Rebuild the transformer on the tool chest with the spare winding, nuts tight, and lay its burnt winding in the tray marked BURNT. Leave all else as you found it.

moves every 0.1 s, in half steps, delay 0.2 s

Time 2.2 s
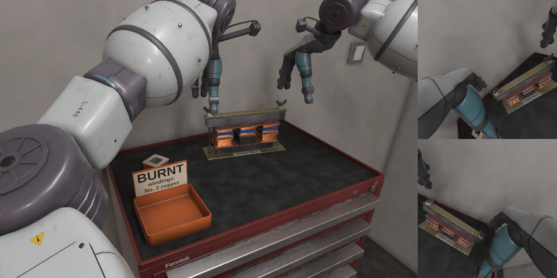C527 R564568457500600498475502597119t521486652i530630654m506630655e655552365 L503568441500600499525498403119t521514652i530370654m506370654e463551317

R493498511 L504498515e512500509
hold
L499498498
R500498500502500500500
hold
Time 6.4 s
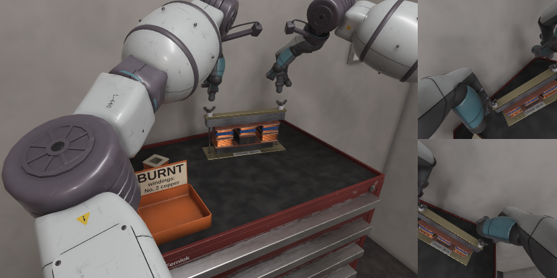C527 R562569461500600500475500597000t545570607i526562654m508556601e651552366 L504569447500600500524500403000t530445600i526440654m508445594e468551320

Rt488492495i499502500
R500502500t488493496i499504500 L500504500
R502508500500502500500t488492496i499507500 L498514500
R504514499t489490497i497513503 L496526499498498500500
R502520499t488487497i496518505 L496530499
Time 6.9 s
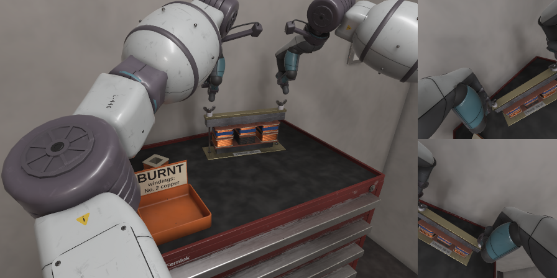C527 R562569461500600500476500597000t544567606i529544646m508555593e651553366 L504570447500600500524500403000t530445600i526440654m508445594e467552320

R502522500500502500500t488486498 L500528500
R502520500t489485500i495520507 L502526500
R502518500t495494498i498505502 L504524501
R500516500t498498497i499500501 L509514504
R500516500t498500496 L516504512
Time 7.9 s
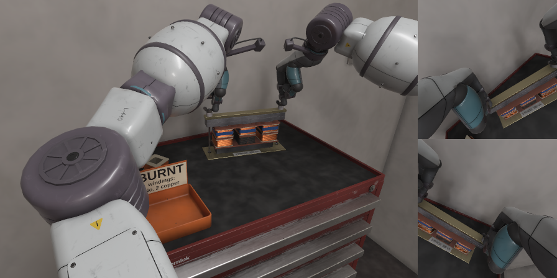C527 R564578462500600500477500597000t530553601i526561653m508555593e655557367 L507578451500600499525499403000t530445600i526442653m508445594e470556323

R510502519t499502499i500497500 L488502524
R503502523i500497500 L478500521
R498502524i500500501 L470500513
R492500525 L465500500i499498501
R486500523i499505502 L468500488i499497501
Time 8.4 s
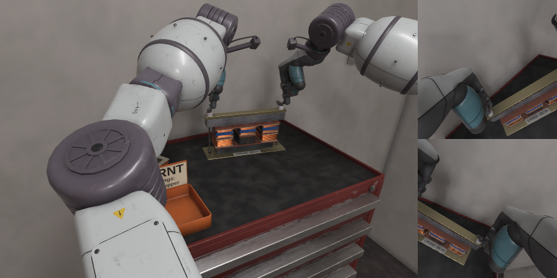C527 R566578467500600500477500597000t530554600i526556652m508555593e653557367 L504577456500600499525499403000t530445600i526442653m508445594e474555326

R475500519t500501500 L475500477
R467500510 L485502470
R464498495 L498500467e467494476
R469498482e490494500 L512500468i500503499e474492479
R480498472 L525498475i500504499e488498491
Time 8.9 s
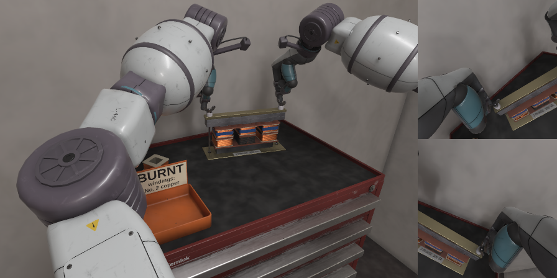C527 R559579470500600499477501597000t530555600i525562654m508555593e645557368 L499578449500600500525500403000t530445600i525436655m508445594e466556321

R492494467i500499500 L534496486i501505498
R506502466i500499500 L535500500
R517498473i500498499 L534498514i501505499
R527500484i501496499 L525500525i500502499
R532500493i501493498 L515500530
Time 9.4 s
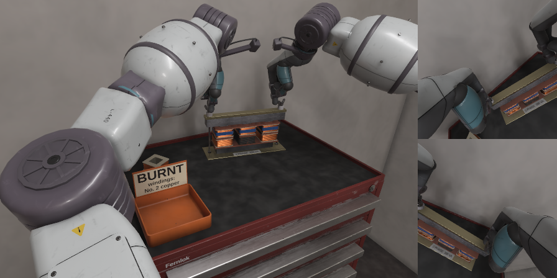C527 R559578462500600501477499597000t530555600i525565655m508555593e650556367 L506577449500600500525499403000t530446600i526443653m508445594e467555321

R534500504i501491497 L500500533
R531500516i501495498 L489502530
R522502528i500498499 L476502521i499496502
R510502533 L468502513i499495502
R494502534i499503501 L465500502i499495502
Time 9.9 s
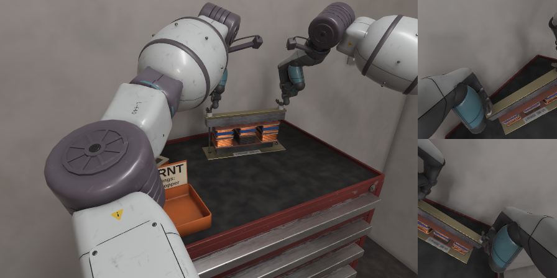C527 R566577464500600500477500597000t530555600i527555651m508555593e655557366 L506577455500600499525499403000t530445600i527445652m508445594e475555326

R485502529i499504502 L465502490
R473502520i499506502 L475502477e464496477
R470502511 L484502473e466498479
R485500503i500503500 L493498488e486500490
R504498499i500502500 L499500506
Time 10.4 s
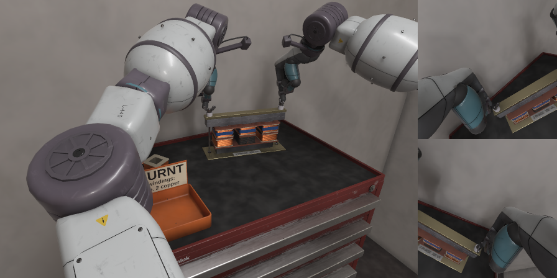C527 R562578471500600499477501597000t529554600i526559653m508555593e646556367 L499577452500600500525500403000t530445600i526439654m508445594e469556322

R511502498i500502500
Ri499502500
L500498500
Ri500501500
hold
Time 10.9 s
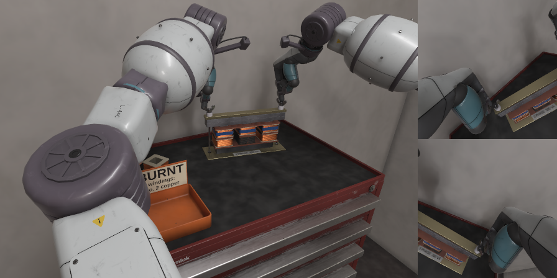C527 R563578471500600500477500597000t529554600i526560654m508555593e647556367 L499577453500600499525499403000t530445600i526440654m508445594e470556323

hold
R502500500
hold
hold
R496500499 L500498498
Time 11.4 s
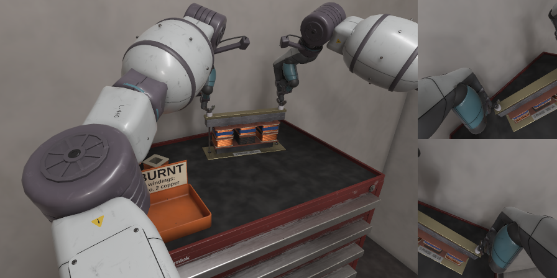C527 R563578471500600500477500597000t529554600i526560654m508555593e647556367 L499577453500600499525499403000t530445600i526440654m508445594e470556323

R486500497 L499500485502500500500
R475500494500498500500 L502500474
R471498485 L509500469
R474498473 L519500474500502500500i500502499
R488498466 L530500485
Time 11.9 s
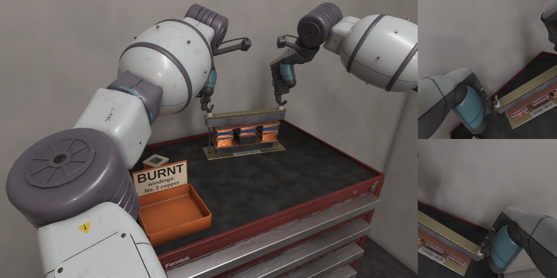C527 R559578470500600500476500597000t529554600i526560654m508555593e645555368 L499577449500600501525501403000t530445600i525439654m508445594e465556320

R502498466i499501500 L536498496i500502499
R517498473 L535498510i500501500
R528500480 L528498521
R533502492 L517500531e534492521
R534502504 L504500534e534490521
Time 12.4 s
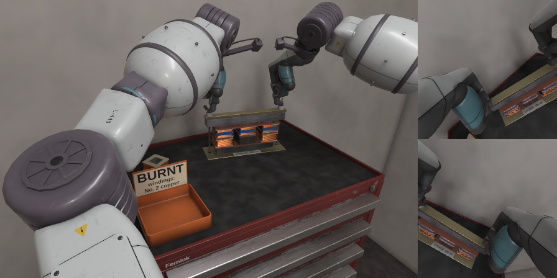C527 R561577461500600501476499597000t529554600i526560654m508555593e652556367 L507577450500600500524500403000t530446600i526441653m508445594e468556322

R529500515 L491500531
R523502524 L477502525
R509500531 L470500515
R498502534i499503501 L466502504
R485500529 L465502490i500499500
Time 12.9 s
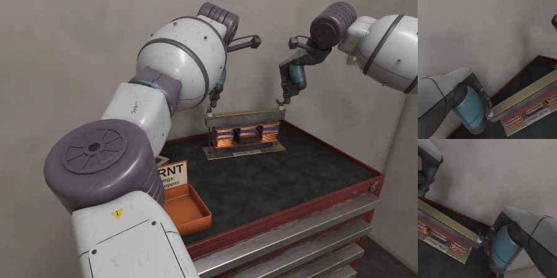C527 R567577465500600500476500597000t529554600i526558653m508555593e654556367 L504577456500600500524500403000t530446600i526441653m508445594e474555325

R474500523 L470502478i500499500
R467502510 L482502471
R464500497 L495500468i500499500
R469498484 L512500468e475498484
R478498474i500498499 L521498472e486492490
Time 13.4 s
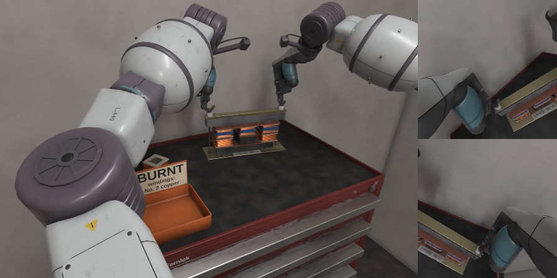C527 R559578470500600500476500597000t529555600i525563655m508555593e645556368 L499577450500600501524501403000t530446600i526439654m508445594e466556321

R489498469 L531498483
R502502467i500496499 L534500496
R515498473500500500500 L532498512
R526500479i500498499 L530500522
R533500492 L520500529
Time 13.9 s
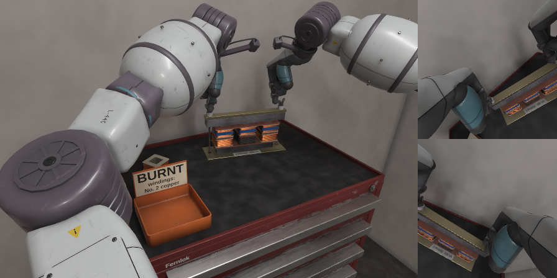C527 R559577462500600501476500597000t529555600i525562654m508555593e649556367 L506577448500600501525501403000t530446600i526440654m508445594e466556321

R534500502i500497499 L504498534
R529502515i500501500 L490500533i499498501
R522502526i500501500 L477500525i499497501
R511502531i500501500 L470502515i499498500
R498502533i499503501 L466502504i499498500
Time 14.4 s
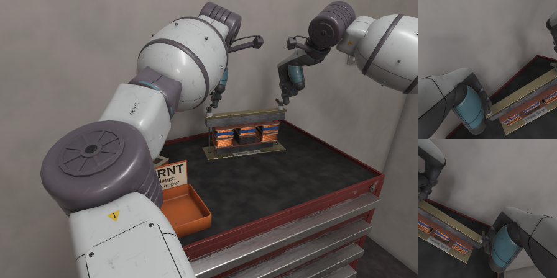C527 R566577465500600500476500597000t530555600i527556652m508555593e655556366 L505576456500600500524500403000t530445600i526441653m508445594e474555326

R487502530i499505502 L467502490i500499500e477494486
R476502523i499505502 L472502479i499494502e467498482
R469502511 L482500471i499500500e464504479
R463500499i499505502 L493500468i499496501e466502479
R466500486i499504502 L510502467e474498481
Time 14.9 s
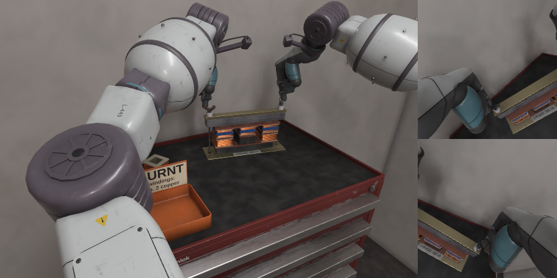C527 R563577470500600500476500597000t530555600i526558653m508555593e647555367 L499576452500600501524501403000t530445600i525435655m508445594e468556322

R473498475i499503501 L521500474i499500500e486500490
R487498468i500499500 L530498485i501506499e501498502
R502498467i501494498 L536498496i501508498
R517502471i501494498 L536500511
R526500480 L537500524i501506498
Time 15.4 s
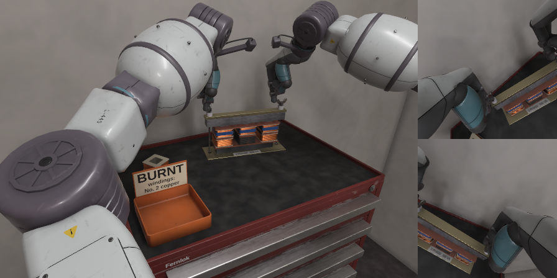C527 R557577463500600500476500597000t530555600i525563654m508555593e647555367 L503576447500600501525501403000t530445600i525436655m508445594e465555319

R535500492i501495498 L525502531i501505499
R536502503i501495498 L512502534i500504499
R531502516i501495498 L492502533i500503499
R523502526 L477500525i500502499
R509500531 L470500513i500499500
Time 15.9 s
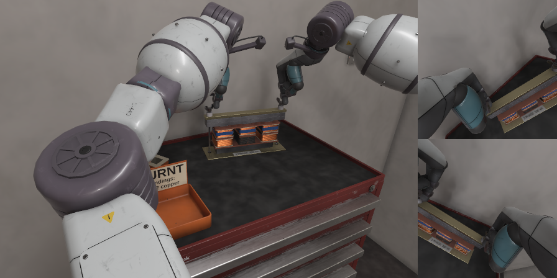C527 R565577463500600500476500597000t530555600i527554651m508555593e655556366 L507577454500600500524500403000t530445600i526441653m508445594e473555325

R499500531i499502501 L467500502i500499500
R485500527i499504502 L469500491i500499501
R474500522i499503502 L476500480i500501500e469498482
R469500509 L488500472e468496480
R470498497i500502501 L498500467i500499500e468496480
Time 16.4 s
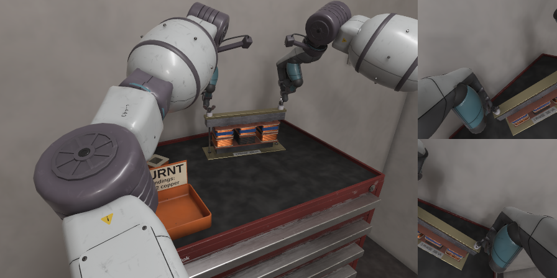C527 R563577470500600499476501597000t529554600i526559653m508555593e647556367 L499577453500600500524501403000t530445600i526441653m508445594e470556323

R475498486 L511500470e477502486
R481500477 L522498477e487502493
R491502471 L531500489e502496500
R503502470i500499500 L531502499
R514502475 L528502511
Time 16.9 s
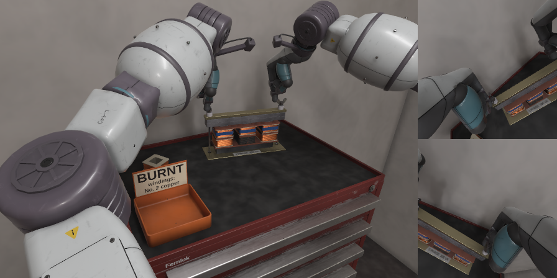C527 R557577465500600500476500597000t529555600i526560654m508555593e646555367 L503577447500600501524501403000t530446600i526440654m508445594e465555320

R523498481i500499500 L524498520
R529500491 L514500528
R533500502 L501500531
R527502515 L489500528
R521502524 L480500524
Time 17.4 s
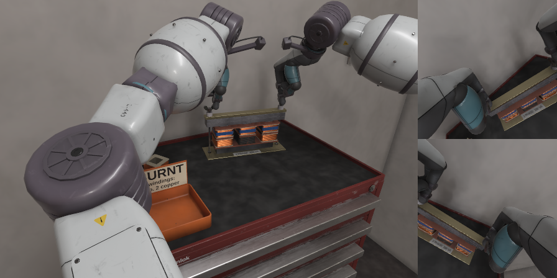C527 R564577462500600500476500597000t529555600i526560654m508555593e654556366 L507576453500600500524500403000t530446600i526440654m508445594e472555324

R507500529 L472500514
R497498530i500499500 L470496505
R486498525 L485478503
R475498519i499500500 L501460502
R471500509i500499500 L500464490505500489500e484484488
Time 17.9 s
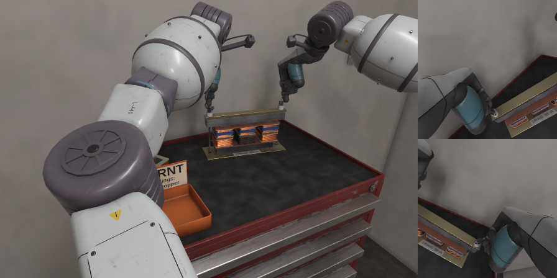C527 R565577469500600499476501597000t529555600i526560654m508555593e650556367 L501575456500600500524500403000t530446600i526440654m508445594e474555325

R473496502 L487482476508500477500e447510473
R485478501 L473498469509500471500e428532464
R500462502501500502500 L471508466509500469500e425540461
R519466498499500512500 L474510465508500467500e426544457
R531480489494500523500 L479508466508502469500
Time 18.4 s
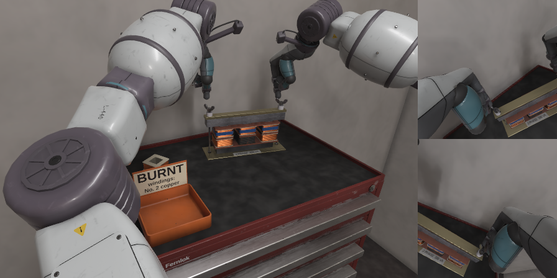C527 R560573470500600500476500597000t529555600i526559653m508555593e643553367 L499570451519598507525502403000t530446600i526440654m508445594e462558318

R539500485493500529500 L483510469507502473500
R537506484494500532500 L485506478508500477500
R535510482494500534500 L491506487503500486500
R533510481492498531500
R531508483493498529500
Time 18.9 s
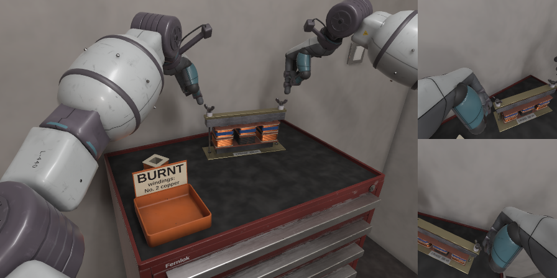C527 R568571466471596495476498597000t529555600i526559653m508555593e662561366 L495571444540591513525503403000t530446600i526440654m508445594e449568309

R526506486494500523500 L500500500
R514504493497500514500
hold
L498502500500500498500
hold
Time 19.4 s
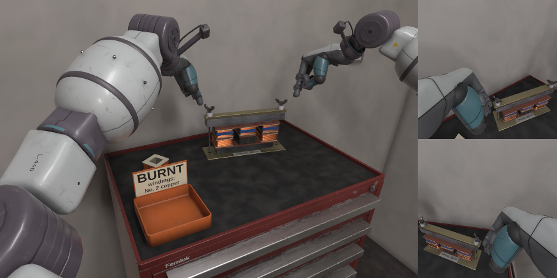C527 R572572463459591493476497597000t529555600i526559653m508555593e673568364 L495571444540591513524503403000t530446600i526440654m508445594e449568309

L500500500t500499500i500498501
Lt500499504i498489503
Lt497509534i496466505
Lt494538552i496452503
Lt493560546i497443497
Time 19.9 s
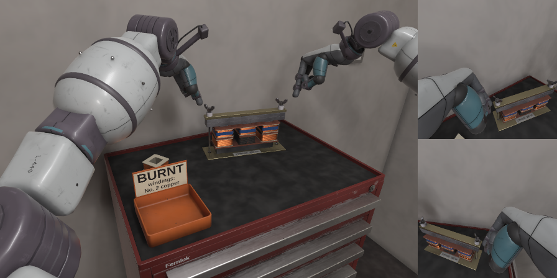C527 R572572463459591492476497597000t529555600i526559653m508555593e673568364 L495571444540591513524503403000t529447619i524422658m508445594e449568309

Lt495559521
Lt498534503i500473494
Lt499514498i500490497
Lt499506499
hold
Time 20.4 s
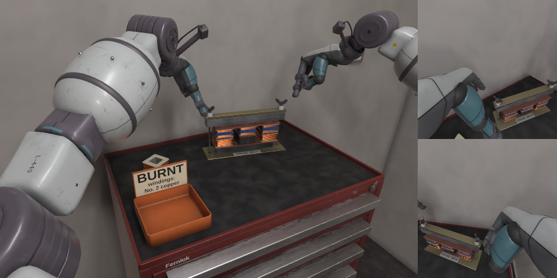C527 R572572463459591492476497597000t529555600i526559653m508555593e673568364 L495571444540591513524503403080t522510653i522374654m508445594e449568309

hold
hold
Rt500500509i499510503
Rt497490534i496533505
Rt494462552i496555503
Rt493440543i497555498
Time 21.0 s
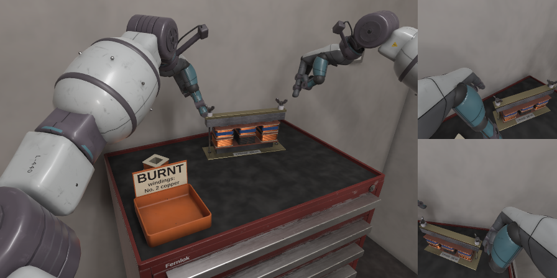C527 R572572463459591492476497597000t529554611i525570657m508555593e673568364 L495571444540591513524503403085t521514652i522371653m508445594e449568309

Rt495441520i499543494
Rt498465502
Rt499484497
hold
hold
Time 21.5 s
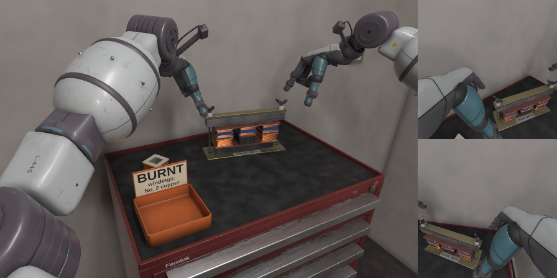C527 R572572463459591492476497597080t522490653i522625654m508555593e673568364 L495571444540591513524503403085t521514652i522371653m508445594e449568309

hold
hold
R498502500t500508502i500497501 L501502502t500494501i500503501
R498506501t500511502i500494501 L501506504t500490501i500506501
R495508503t500514501i500491500 L503508505t500488501i500509501
R495508505t500512500i500490500 L502508507t500489500i500510500
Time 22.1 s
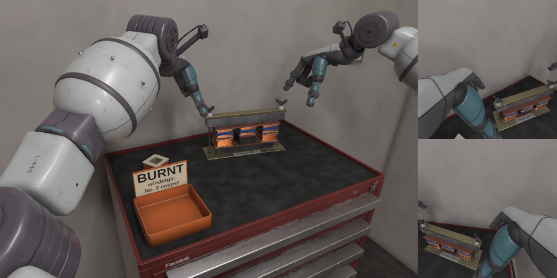C527 R572573463459591493476497597076t522492653i522623655m508555593e672568364 L495572444540591513524503403078t522508653i522375654m508445594e449568309

R495506503t500510499i500491499 L501508506t500489500i500509499
R497506503t500510500i500490500 L501508504t500489500i500509499
R497506503t500510500i500489500 L503506505t500489500i500510500
R495508503t500511500i500489500 L503506505t500488500i500510500
R495508503t500511500i500489500 L503508505t500489500i500511500
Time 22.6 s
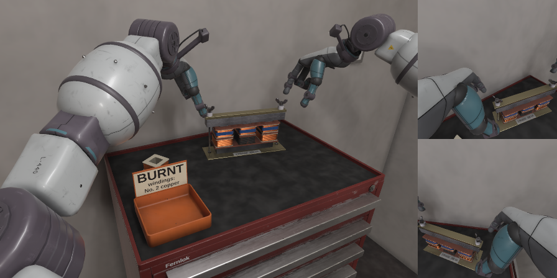C527 R571574464459591492476497597054t522508653i522608655m508555593e671569364 L496574446540591513524503403055t522493653i522389654m508445594e450569310

R495508503t500510500i500489500 L503508505t500490500i500511500
R495506503t500510500i500489500 L501508504t500491500i500511500
R495506503t500509500i500495500 L501508504t499491500i500511500
R495508503498500500500t500502500i500495500 L503508505t500498500i500505500m500500499
R495508503t500502500 L503508505t501483497i502518497m500500496
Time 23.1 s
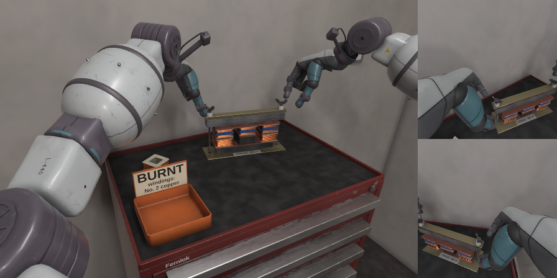C527 R570576465459591492476497597030t522523653i522591655m508555593e670570365 L496576447540591513524503403031t522477653i522406654m508445593e451570311

R495508503t500501500i500496500 L501508504t500501500i500501500m501500500
R495508503t501514497i502485497m500500497 L501506504t500499500i500500501m500500501
R495508503t500502500i500499500m501500500 L503506505
R497506503i500503500 L502506507
R497506503m500500502 L501506506t500501500
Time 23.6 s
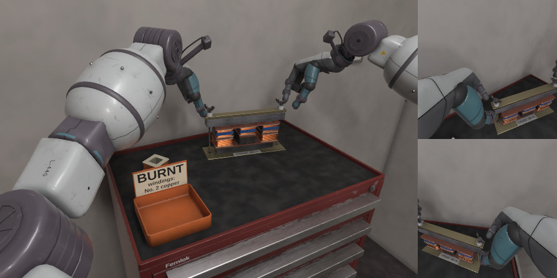C527 R568579466459591492476498597014t522533652i523580653m508555591e669571365 L497578448540591513524503403022t521472653i522412655m508446593e451571312

R495508503 L501506504
R495508503i499501500 L501508504
R495506503 L503508505
R497506503 L503506505
R497506503 L503506505e500494498
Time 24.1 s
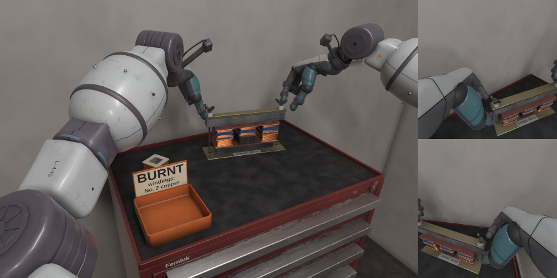C527 R567580467459591492476498597023t521528653i522588654m508555593e668571366 L497580450540591513524503403023t521472653i522412655m508446593e452572313

L501504502498500500500e502492500
hold
hold
hold
R496508499500500502500 L504508499
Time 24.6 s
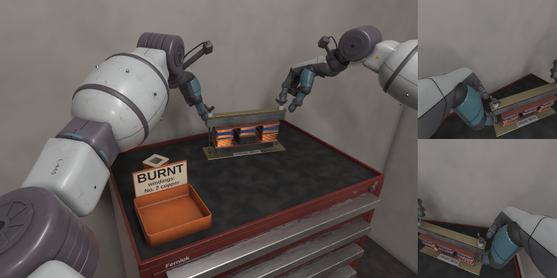C527 R567581467459591492476498597023t521528653i522588654m508555593e667572366 L498581450541591512524502403023t521472653i522412655m508446593e453571313

R492518498501500502500 L508516500502500500500
R490524498 L510522502
R488524497 L511524505
R488524497 L511524505
R490524498 L512524503
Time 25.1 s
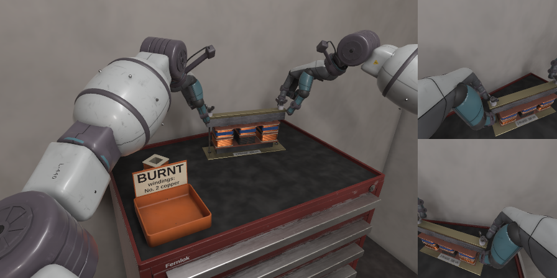C527 R565585467458590492476497597023t521528653i522588654m508555593e668574366 L499584451540591513525503403023t521472653i522412655m508446593e452574313

R490524498 L510524502
R490522498 L510522502
R492512498 L506514501
hold
R500500500
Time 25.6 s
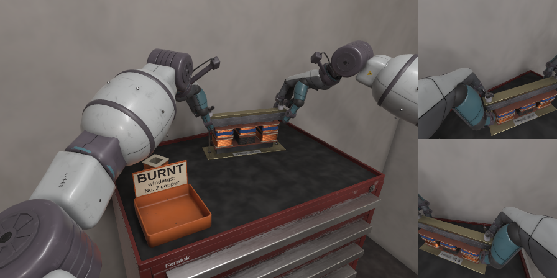C527 R562591466458590492476497597023t521528653i522588654m508555593e668577366 L502591452540591513525503403023t521472653i522412655m508446593e453577314

hold
Rt500502500i500499500 Lt500499501i500503500
Rt500505500i500496500 Lt500496501i500506500
Rt500505500 Lt500495500i500507500
Rt500505500i501496500 Lt500494500i501507500
Rt500504500i501496500 Lt500494500i501507500
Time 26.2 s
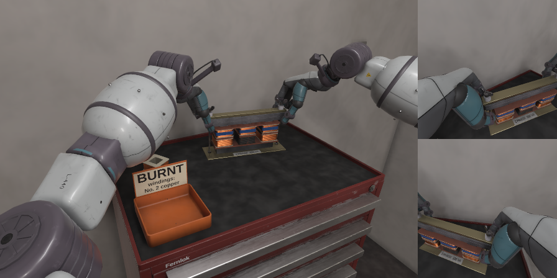C527 R562591466458590492476497597020t521531653i522586655m508555593e668577366 L502591452540591513525503403020t521471654i523415655m508446593e452577314

Rt500504500i501496500 Lt500495500i500502500
Rt500504500i500496500 Lt500495500i500501499
Rt500504500i500501500 Lt500499499i501505499
Rt500499500i499500500 Lt500496499i501509498m500500499
Rt500503499i500496499m500500499 Lt501493498i502513498m500501496
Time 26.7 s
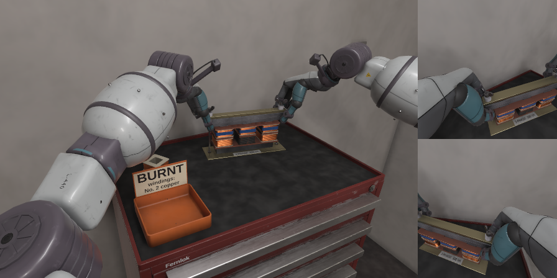C527 R562591466458590492476497597012t522537653i523583655m508555593e668577366 L502591452540591513525503403012t521464654i523418655m508445593e452577314

Rt500506498i501491498m500499496 Lt501490498i502514497
Rt501509498i502490498 Li502512497m500500496
Rm500500496 Lm500500496
Rm500500496 Lm500500496
Ri501492498m500500496 Lm500500496
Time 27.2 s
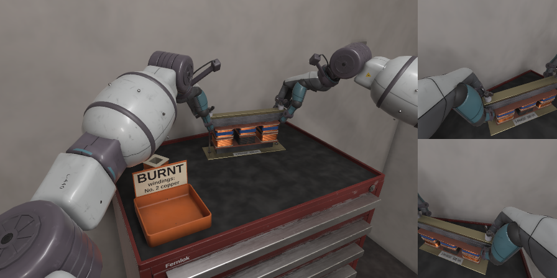C527 R562591466458590492476497597010t522537653i524581655m509554589e668577366 L502591452540591513525503403010t521464653i523421656m508446588e453577314

Rm500500496
Rm500500496 Lm500500496
Rt501511497i501489497m500500496 Lt501487497i502514496
Rt502519494i503482494m500500496 Lt502479494i503522493m500499497
Rt502524492i503476492m500501497 Lt502474491i504527490m500499498
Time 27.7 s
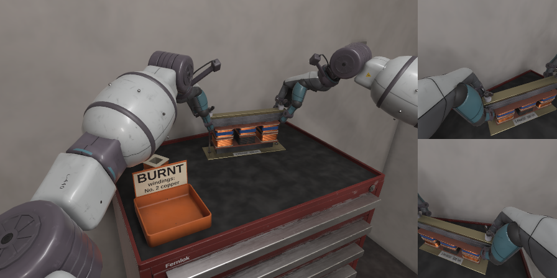C527 R562591466458590492476497597010t522538653i523581654m509554583e668577366 L502591452540591513525503403010t521464653i523421655m508446582e453577314

Rm500501498 Lt503474491m500499498
Rt502524492i504477493m500501498 Lt503474491i505528490m500499498
R502496499 L502496499
R505492497 L505492497
R505490497 L505488497
R503486497 L505484497
R503482497 L503482497
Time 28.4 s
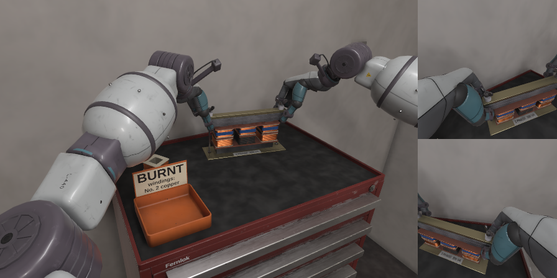C527 R562591466458590492476498597009t522538653i524580655m509555579e668577366 L502591452540591513525503403010t521463653i524421655m508444579e453577314

R503478497 L503478497
R503478497 L503478497
R503480497 L501478496
R503480497 L501480496
R502476499 L501480496
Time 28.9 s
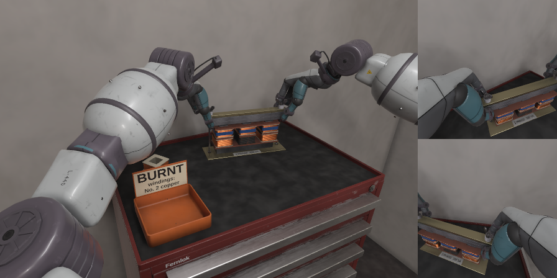C527 R562589466458590492476498597009t521538653i524580655m509555579e668576366 L503589452540591513525503403010t521463653i524421655m508444579e453575314

R502476499 L501480496
R500480498 L499482496
L499482496
Rt504524492i503476492 L499486498
hold
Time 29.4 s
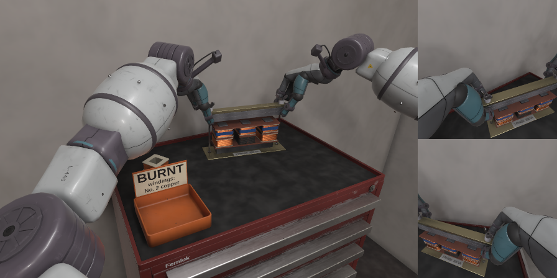C527 R562585466458590492476498597009t521538653i524580655m509555579e666574366 L502585452540591513525503403010t521463653i524421655m508444579e454574314

hold
hold
hold
R503490495 L499492494
R504488493 L500490492
Le497494495
